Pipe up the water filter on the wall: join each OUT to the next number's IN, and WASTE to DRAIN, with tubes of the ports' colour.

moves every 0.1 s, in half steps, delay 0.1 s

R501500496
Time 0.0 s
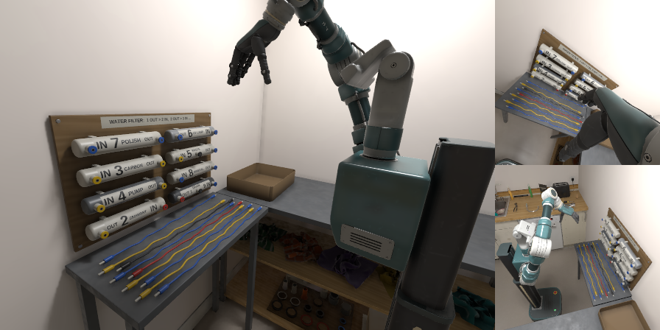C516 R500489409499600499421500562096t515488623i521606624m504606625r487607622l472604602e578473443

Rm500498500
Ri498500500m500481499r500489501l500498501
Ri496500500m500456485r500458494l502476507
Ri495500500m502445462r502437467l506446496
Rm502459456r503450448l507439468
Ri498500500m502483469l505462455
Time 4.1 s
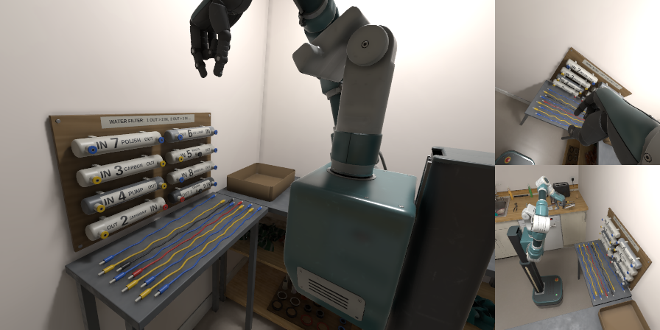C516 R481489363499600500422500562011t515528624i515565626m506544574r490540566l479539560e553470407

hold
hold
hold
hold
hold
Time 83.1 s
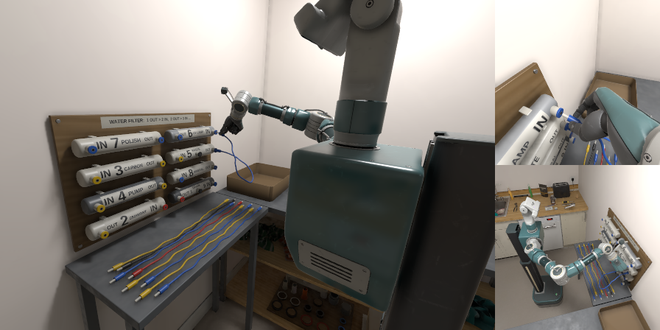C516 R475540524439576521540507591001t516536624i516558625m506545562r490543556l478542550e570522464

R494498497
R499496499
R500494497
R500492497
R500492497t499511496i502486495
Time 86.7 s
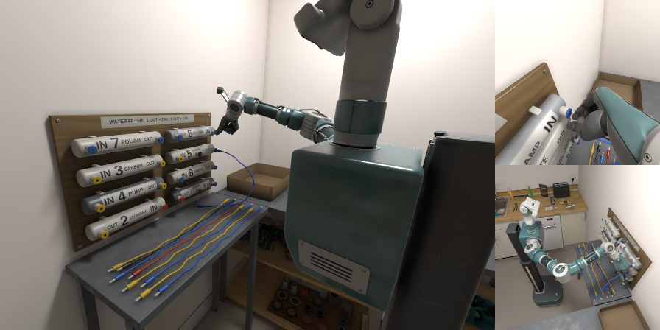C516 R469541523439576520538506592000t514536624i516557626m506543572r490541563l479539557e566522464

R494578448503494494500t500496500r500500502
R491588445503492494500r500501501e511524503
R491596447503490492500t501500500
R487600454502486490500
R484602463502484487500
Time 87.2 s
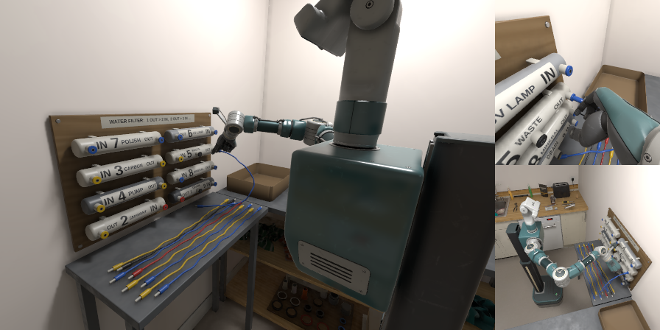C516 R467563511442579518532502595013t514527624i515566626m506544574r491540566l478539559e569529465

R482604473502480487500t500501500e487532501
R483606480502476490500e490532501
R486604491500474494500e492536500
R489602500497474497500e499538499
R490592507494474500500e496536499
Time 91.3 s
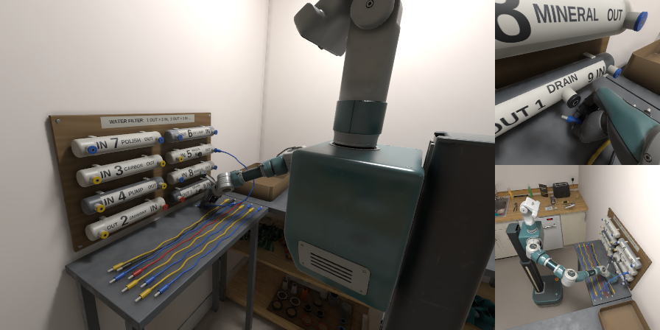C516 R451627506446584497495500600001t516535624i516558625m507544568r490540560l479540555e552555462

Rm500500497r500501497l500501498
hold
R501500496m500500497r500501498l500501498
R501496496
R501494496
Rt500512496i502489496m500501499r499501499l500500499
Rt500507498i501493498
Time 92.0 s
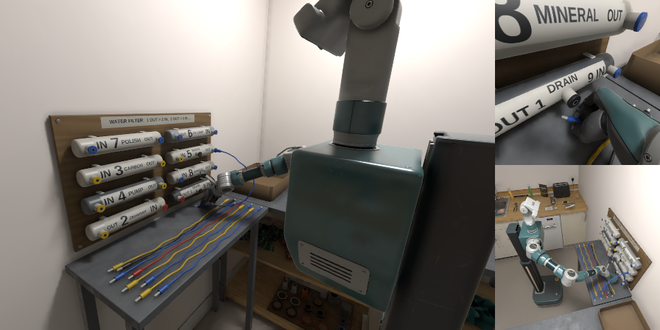C516 R452627506447584497495500600001t516535624i516558625m507544563r490542556l479542551e553554462

Rt500506498i501494498m500501500r500501500l500500501
Rm500500501
Rt501509497i502491497r500500501
Rt501513496i502488496
Rl500500499
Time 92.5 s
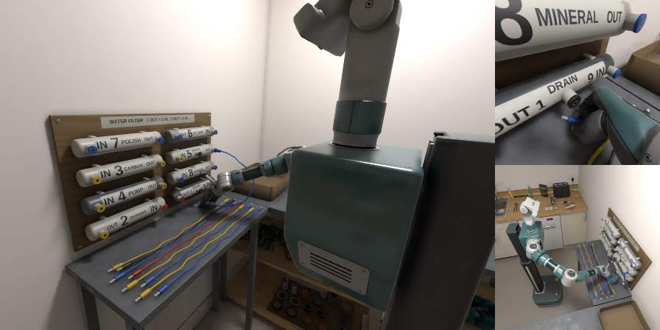C516 R452626506447584497495500600002t515535624i516559625m507545563r490543556l478542552e553554462

R500496497m500500499r500501499
R503496497
R506494494
R511492492
R514488489
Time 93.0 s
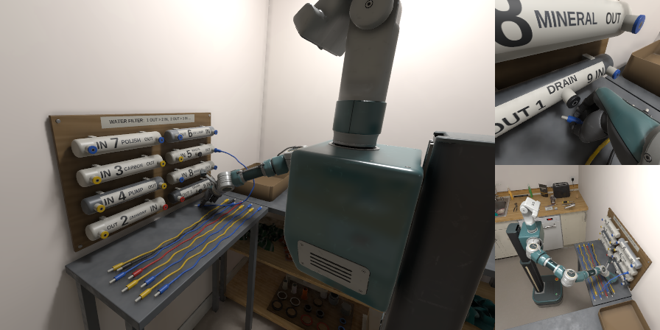C516 R452626505447584497495500600001t515536624i516559625m507545563r490543556l478542551e553554462

R517484486
R520480486
R523476486500502500500
R524472485500504500500
R526468484501506499500
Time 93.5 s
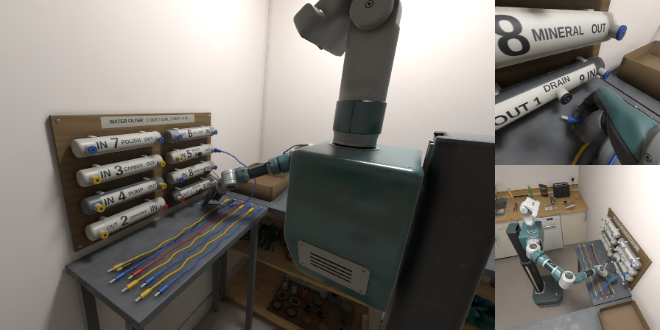C516 R457622503446584498496500600001t515536624i516559625m507545563r490543556l478542551e560552464

R526462486501508499500e527478505
R523454489501510499500e521476505
R519448493501512499500e513476504
R516444496501512499500
R513440499503512497500t502512497
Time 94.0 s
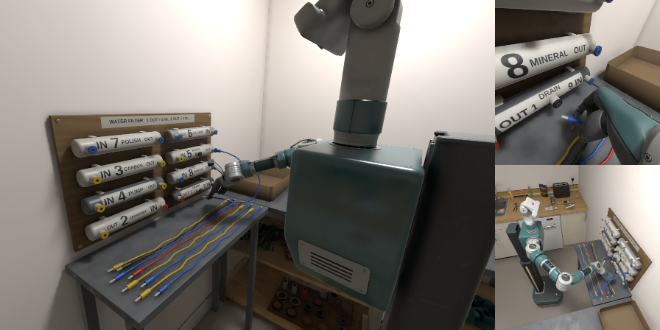C516 R463611500447585503504499600001t515536624i516559625m507545563r490543556l478542551e566547465

R511438500503512497500
R508440503503514497500
R508440506503514497500
R508440506503512497500e493474501
R508440509503512497500e496470501
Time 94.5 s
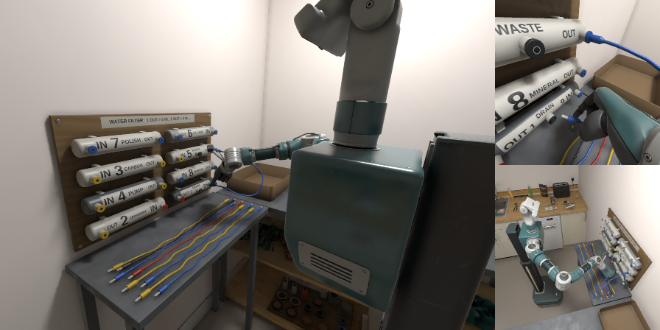C516 R466595502449586511516496599001t516536624i516559625m507545563r490543556l478542551e567541465

R508440509503512497500
R507440507503512497500
R508440509503512497500
R510440510504512496500
R510440513504512496500
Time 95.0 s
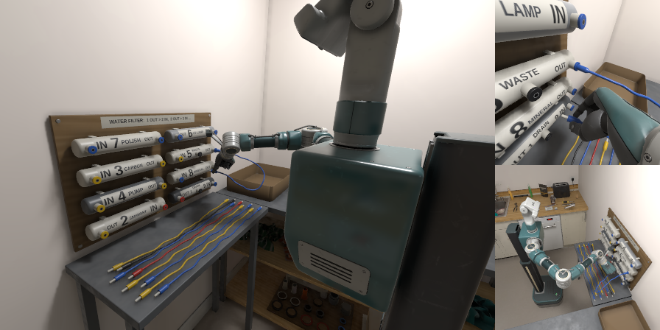C516 R468580505453586519527494596001t516536624i516559625m507545563r490543556l478542551e566535465

R512442513504512496500
R514444514506510497500e496478499
R518444516504510499500e499476499
R518444516504510499500e503476497
R519446517503510500500
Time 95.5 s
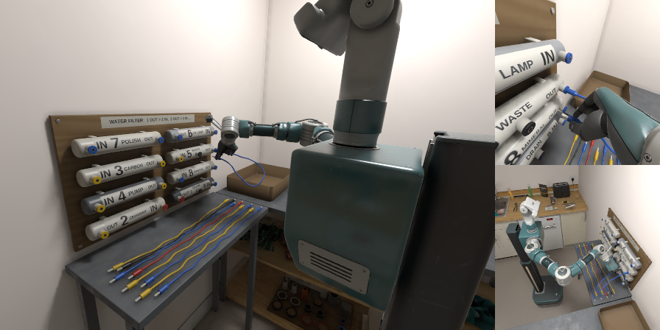C516 R472564510458587527537489592001t516536624i516559625m507545563r490543556l478542551e565529465

R519446517503510500500
R519446517504510501500
R517448514503510503500
R517452514503510503500
R514456514503510503500
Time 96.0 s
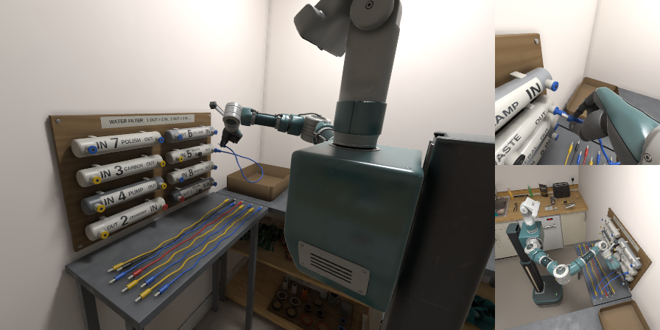C516 R477550515460586533545488588001t516536624i516559625m507545563r490543556l478542551e566524464

R511462514503508503500
R505466514503508503500
R498470513503508503500
R488480511501508501500
R481490510e476490495
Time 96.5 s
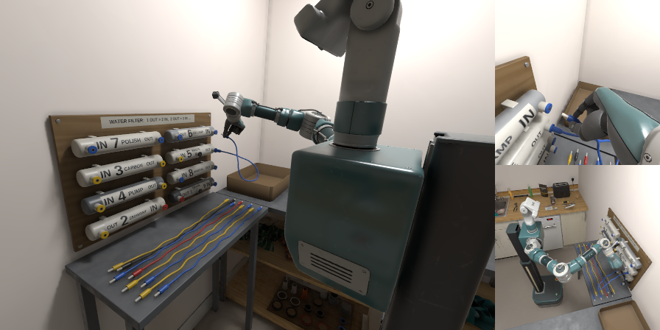C516 R479541520460584537552487584001t516536624i516559625m507545563r490543556l478542551e564521464

R483496508
R487498504501502501500
hold
hold
hold
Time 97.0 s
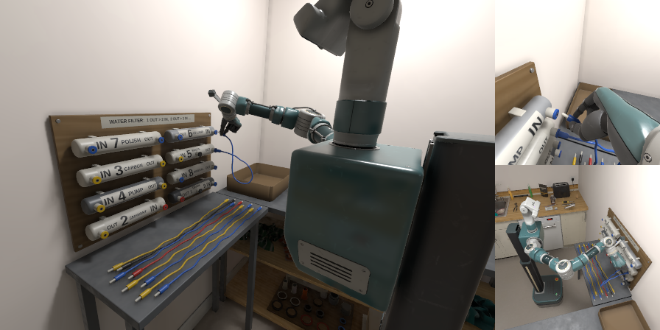C516 R476540523461583539555488583001t516536624i516559625m507545563r490543556l478542551e560520463

hold
R497498500500488497500
R494498503499478496500
R497498503497480497500
R497498500499486499500
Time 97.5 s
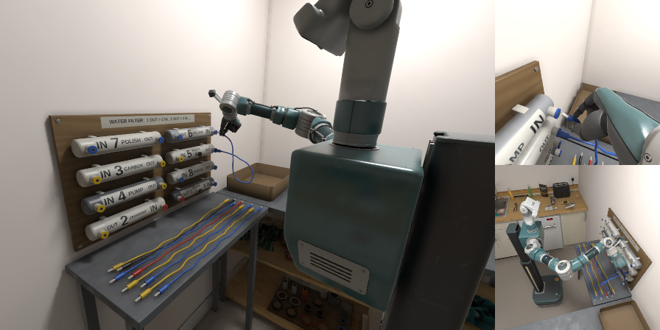C516 R475540523459584535548487587001t516536624i516559625m507545563r490543556l478542551e561520463

hold
hold
hold
hold
hold
R499496499493504490500
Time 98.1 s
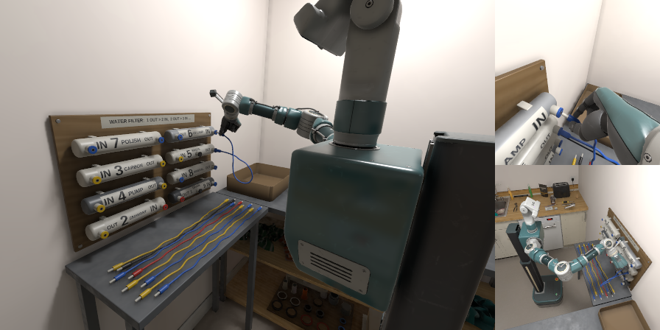C516 R474540524457585532542487590001t516536624i516558625m507545563r490543556l478542551e562521464

R497496500489510483500
R494496497490510481500
R499498496493506487500
R501496496497504494500
Rt500512496
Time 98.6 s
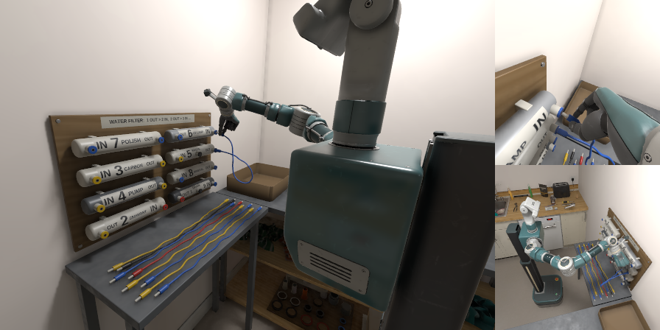C516 R474540524469591528546489588001t516536624i516558625m507545563r490543556l478542551e554518462

hold
hold
R500500497
R500502497
R499502499
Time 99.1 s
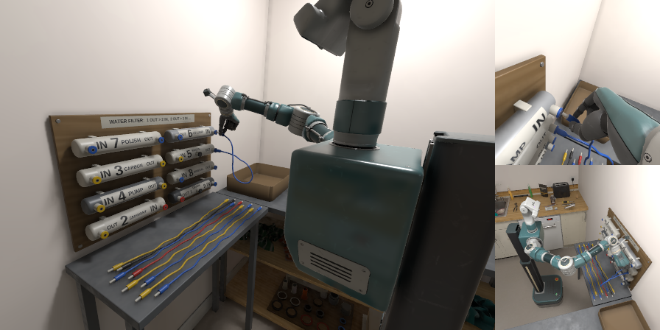C516 R474540524470591528547489588001t516536624i516558625m507545563r490543556l478542551e554518462

R496500499
R494498500
R496498499i501492497
Rt499496502i499504502m499499512r500497510l501497509
Rt499499502i499501502
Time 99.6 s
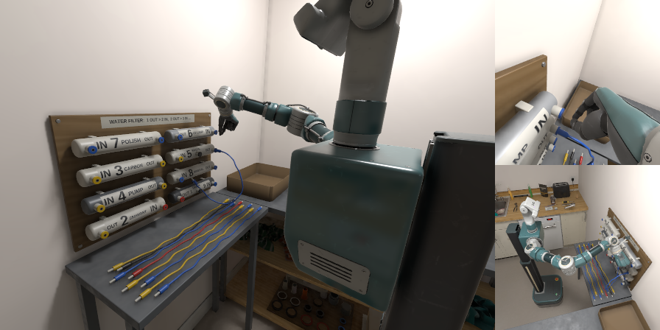C516 R473540525470591528547489588000t516542623i517552623m507545563r490543556l478542551e552518461

Rt500501501
Rt500504500i501496500
Rt500508497i501492497m501500500l500501500
Rt501518493i503482492m500500497r500500497l501501498
R501498496t503524489i505476488r500500498
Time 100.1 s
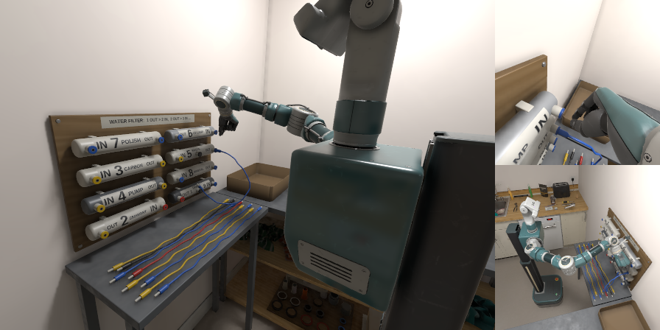C516 R473540525470591528547489588000t515541624i516553626m506544574r490540566l479539560e552518461

R509500489501498501500t502517492i501482491r500500498
R519502479501494504500t501500498i497498498m500500501r500500501l500500501
R516518471501490507500t501486500i497512500m500500503r500500502
R501540463501486507500t501484501i497515501
R482562459501482510500l500500501
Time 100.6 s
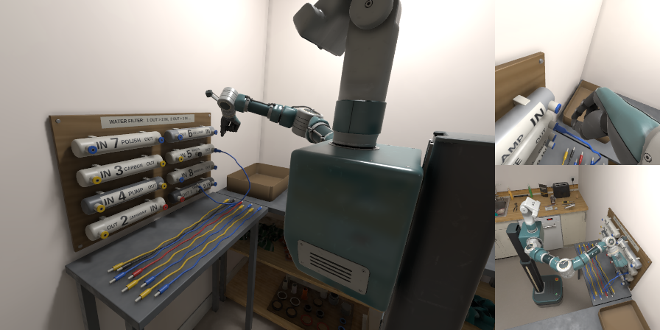C516 R475542521466590528544489589000t515540623i518554624m506544573r490540565l479539559e559520463

R474574456503480511500t500494501i499506501
R474584456503478514500i499502500e530538508
R474590456504478516500e528540506
R477592459503476517500e532544505
R478596463501474518500t500501500e531546503
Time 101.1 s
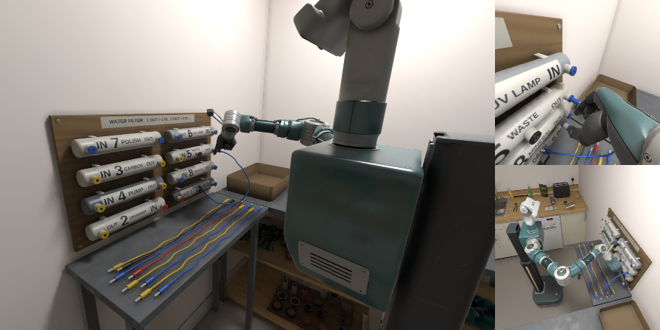C516 R468562511452585523528490596013t515527624i516566626m506544574r490540566l479539559e567530465

R484600474498472521500
R490604484495470521500
R503598503493472518500
R514588520491476514500e530532496
R516572529490478510500e520518498
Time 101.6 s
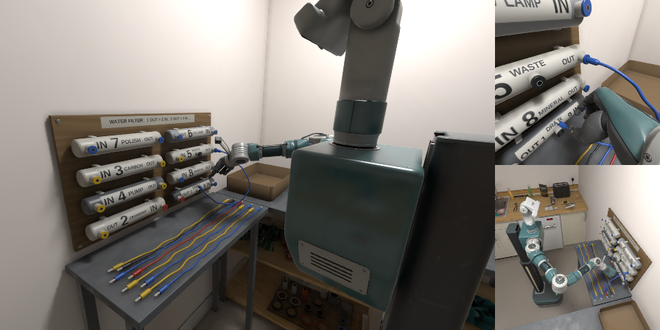C516 R464589505434575506504495600012t515528624i516566626m506544574r490540566l479539559e576543465

R515560530490482507500e511512497
R507544521491488505500
R496530510496492504500
R491516503497494503500
R496506499
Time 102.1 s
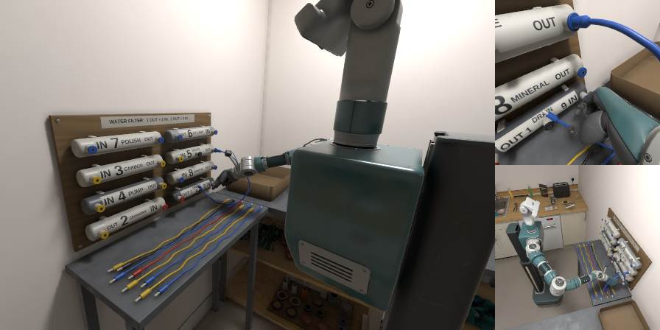C516 R466604511430570490489503599012t515528624i516566626m506544574r490540566l479539559e578547465

hold
hold
hold
hold
R490510496
R482522493
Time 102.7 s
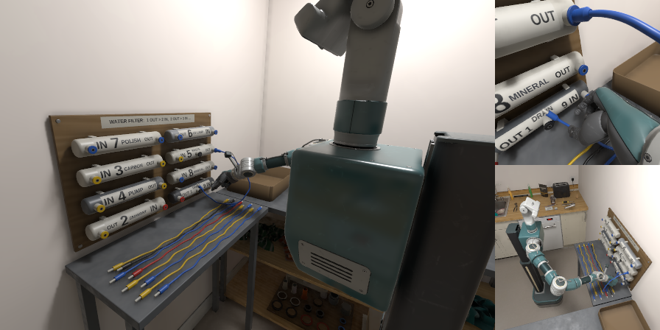C516 R465605511429570489488504599012t515528624i516566626m506544574r490540566l479539559e577547465

R475532491501500499500
R473532492
R476526492
R483516494
R492506497
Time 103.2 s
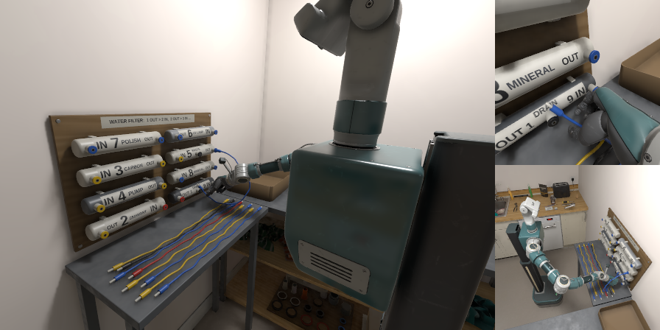C516 R459612510430571489487503599012t515528624i516566626m506544574r490540566l479539559e570552464

hold
hold
R501500496
hold
Rt500503500i500498500
Rt500505500i500496500
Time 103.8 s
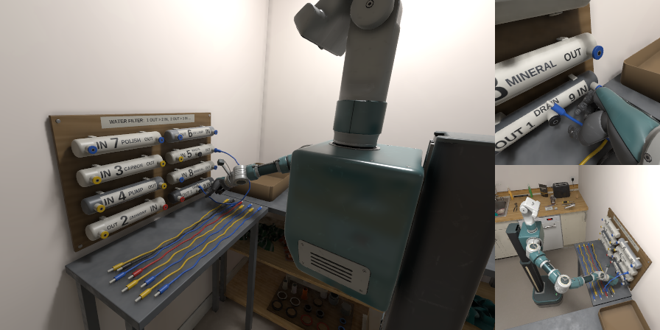C516 R458614510430570489488503599012t515528624i516566626m506544574r490540566l479539559e569553464

hold
Rt500504500i500496500
Rt500504500i500496500
Rt500504500i500496500
Rt500504500i500496500
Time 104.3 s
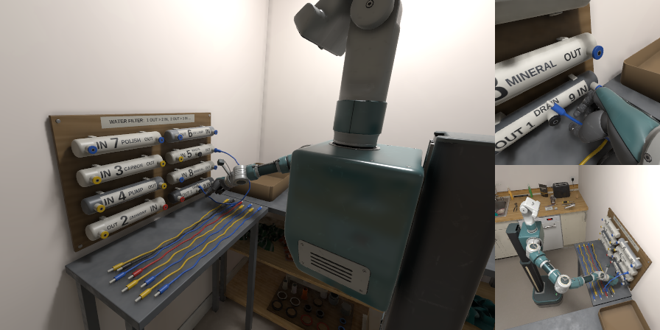C516 R458614510430570489488503599003t515534624i516561626m506544574r490540566l479539559e569553464

Rt500504500i501496500
Rt500504500i501495500
Rt500505500i501495500
Rt500506499i501494499
Rt500508499i501492498
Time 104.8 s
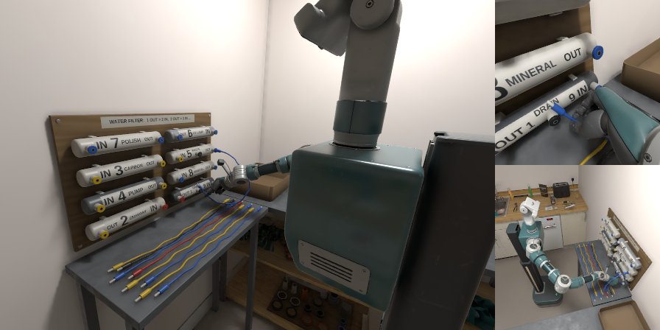C516 R458614510430570489488503599000t515538625i516556627m506544574r490540566l479539559e569553464

Rt499507499i500494498
Rt500509497i501490497m500500499
Rt501515494i503483494m500500497r500500497l500500497
Rt502519492i504479492
Rm500500497r500500497l501500497
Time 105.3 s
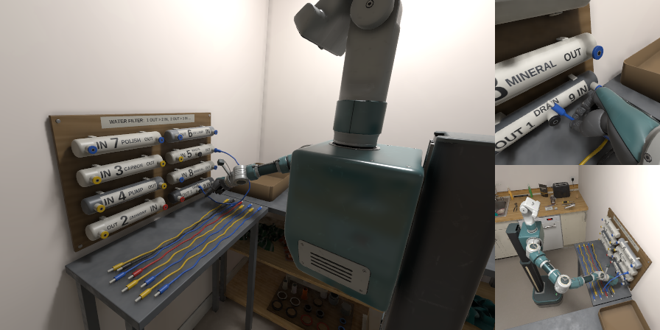C516 R458614510430570489488503599000t515538626i516556627m506544573r490540565l479539559e569553464

Rm500500497r500500497l501501498
Rm500500497l501501498
Rm500500497r500500497l500500498
Rm500500497r500500497l500500498
Rm500500497l500500498
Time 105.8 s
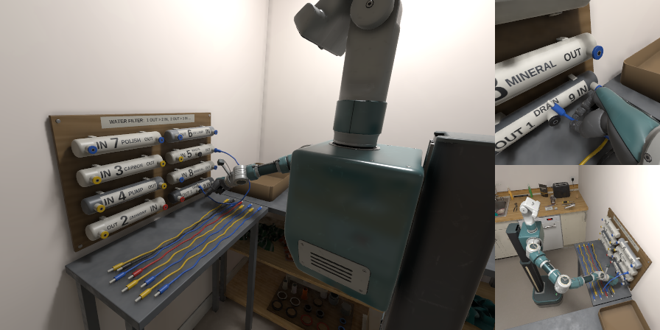C516 R458614510430570489488503599000t515538625i516555626m506544568r490540560l479540554e569553464

Rm500500497r500501497l500501498
Rm500500497l500501498
R503498497
Rm500501498r499501499l500501499
hold
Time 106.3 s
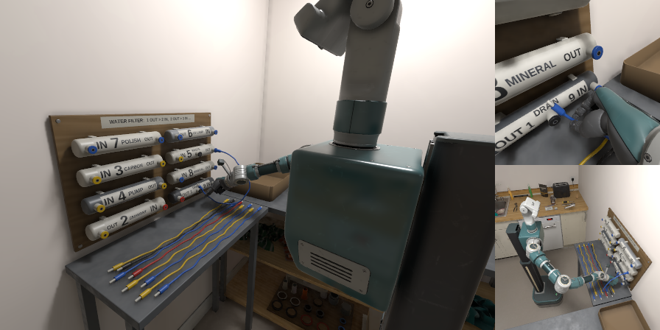C516 R458614510430570489488503599000t515538625i516555626m506544564r490541557l478541551e569553464

Rr500502499
hold
hold
R509500495501500496500
R519502493503500489500
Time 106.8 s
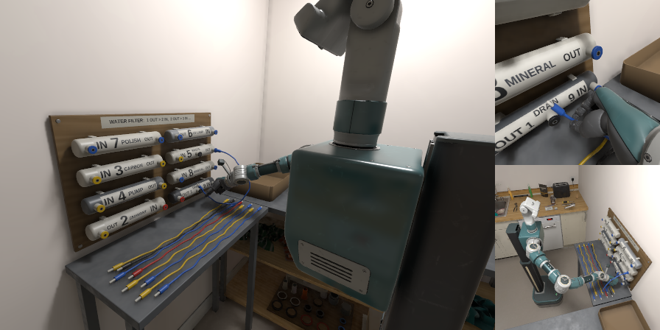C516 R459614510430571489488503599000t515538625i516555626m506545563r490543556l478542551e569553464

R526502489502502482500
R526502486502504479500e499476504
R524506482502506476500
R523506481503508475500
R520506478502512476500
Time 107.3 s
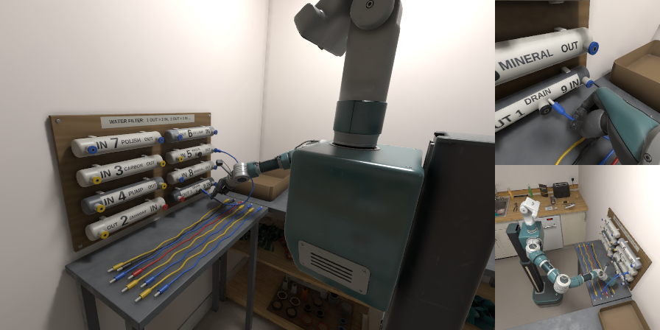C516 R466616507444582493492503600000t515538625i516555626m506545563r490543556l478542551e570548465

R516508476500514477500
R513508476500514477500
R513510476500514477500
R512512478500514477500
R509514478499514479500
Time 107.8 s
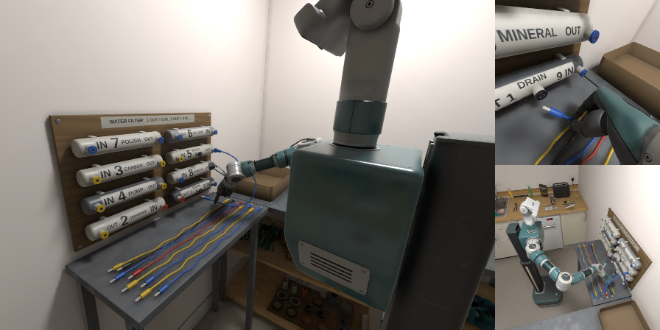C516 R470619502461592499506503600000t515538625i516555626m506545563r490543556l478542551e566546465

R509516480500516480500
R507518482499516482500
R506518486499510487500
R503516492499506493500
R503510494
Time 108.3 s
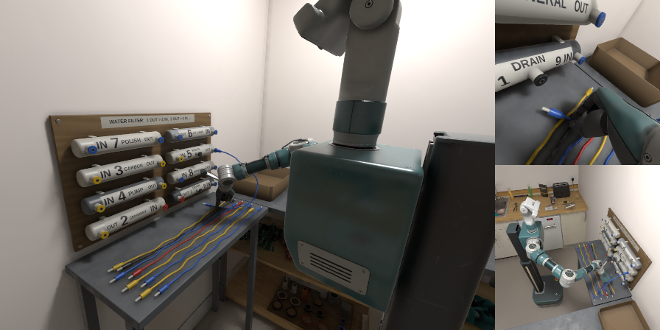C516 R472624498476597502518503598000t515538625i516555626m506545563r490543556l478542551e558547464

R500504497
hold
R500498497
hold
hold
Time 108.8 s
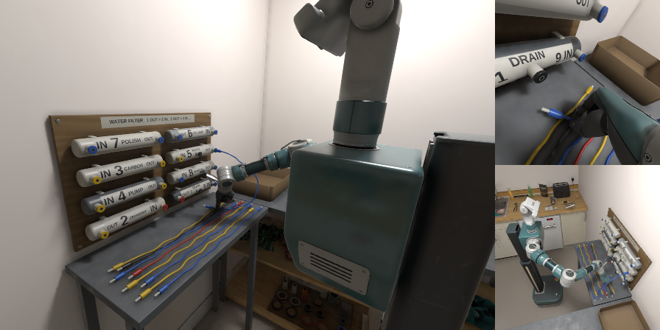C516 R473625498476597501519503598000t515538625i516555626m506545563r490543556l478542551e557548464

hold
hold
R496500499
R492500497
R493500496
hold
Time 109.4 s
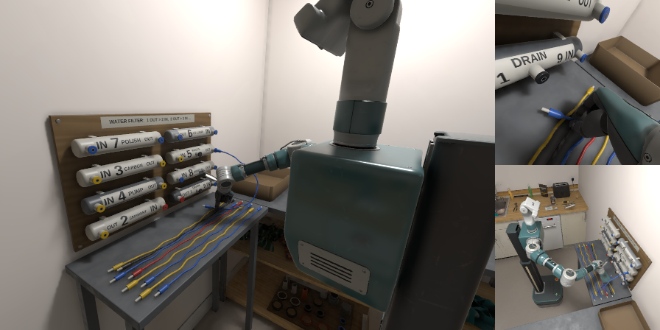C516 R471625498476597501519503598000t515538625i516555626m506545563r490543556l478542551e556548464

hold
hold
Rt501517494i503483494m500500501r499500501l500500501
Rt500505497i501495497m500498504r500497503l501498503
Rt500493499i499506499m500500506r500497506l501499505
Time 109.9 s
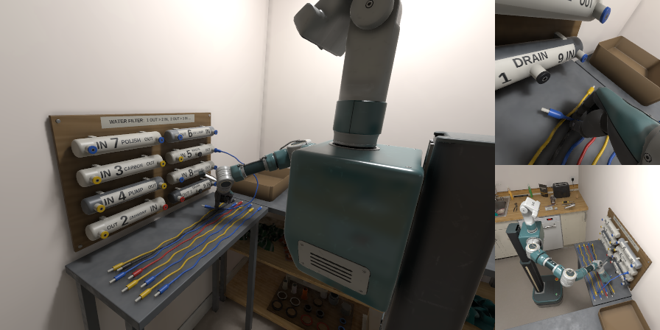C516 R471625498476597501519503598000t516538625i516555626m506544564r490542557l478541552e555548464

Rt499490499i498510499m500499509r500499505l500498504
Rt500489500i499511500r500500504l500499503
Rt500494500i499507500m500499504r500500502
Rt500498500i500502500m500500502r500500502l500500502
Rr500500502
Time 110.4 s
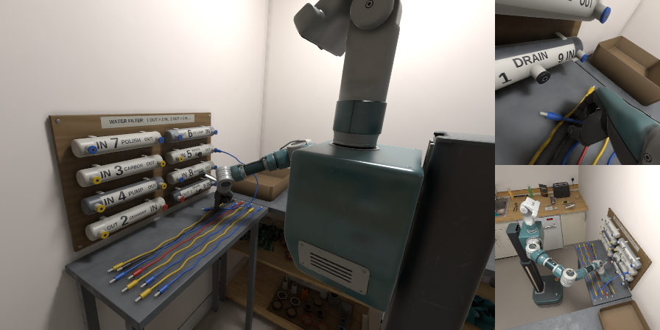C516 R471625498476597501519503598012t515528624i515566625m506543573r490540563l478539557e555548464

Rt500501500r500500502l500500502
Rr500500502
Rl501500501
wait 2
R500490497e500490500
R500478497
R500468497501498504500
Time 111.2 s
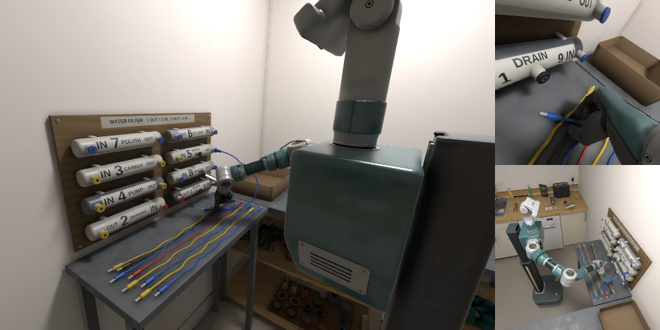C516 R471625498476597501519503598011t515528624i515566625m506544574r490540566l479540559e555548464

R497464497501494510500
R496464499501490516500
R496472499502486520500
R497480497502486523500
R496484496501488521500
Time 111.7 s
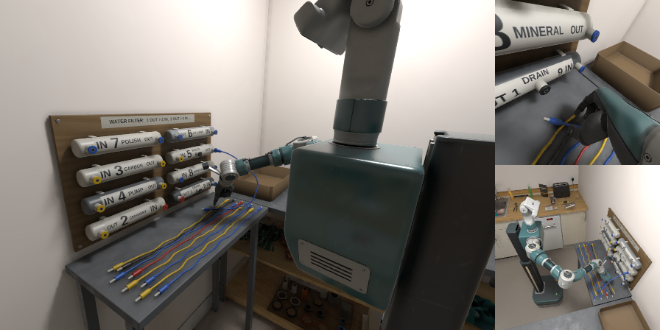C516 R470616498464593501510503599011t515528624i515566625m506544574r490540566l479540559e565545465

R494484497501490518500
R496488499503492514500
R499492499501494507500
R500496497500498503500
hold
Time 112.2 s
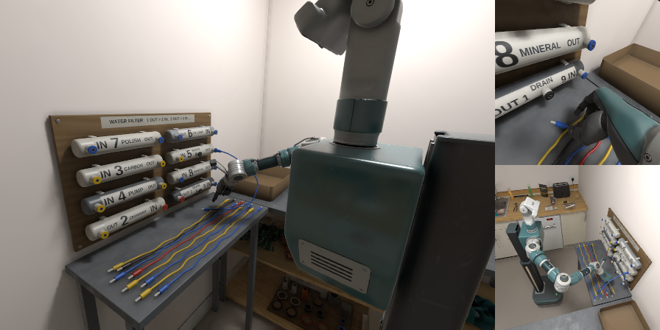C516 R469613498453588499502503600011t515528624i515566625m506544574r490540566l479540559e569546465

hold
R499502496
R490512496501500501500
R480522497501498501500e479508498
R470532495504498501500e466512497
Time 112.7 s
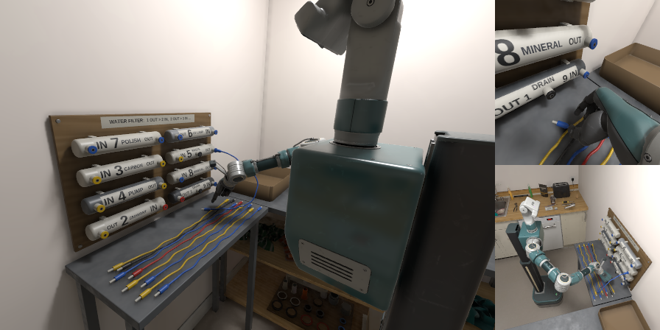C516 R467615498452588499502503600011t515528624i515566625m506544574r490540566l479540559e568546465

R468536495504498501500
R476542495503498500500
R486538497
R494530497
R500520497501500501500
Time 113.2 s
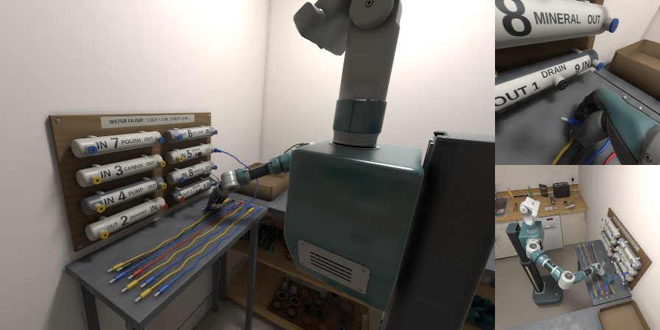C516 R461625498452588500500501600011t515528624i515566625m506544574r490540566l479540559e560551464

R501510496
R501504496
hold
Rt499499500
Rt499502500i499498500
Rt499504500i500496500
Ri500495500
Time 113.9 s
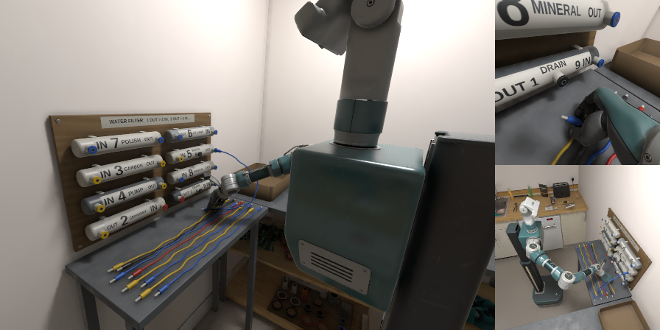C516 R461627498452587500500500600010t515529624i515565625m506544574r490540566l479540559e560553463

Rt500504500i501494500
Rt499504500i500495500
Rt499504500i500495500
Rt499505500
Rt500505498i501494498
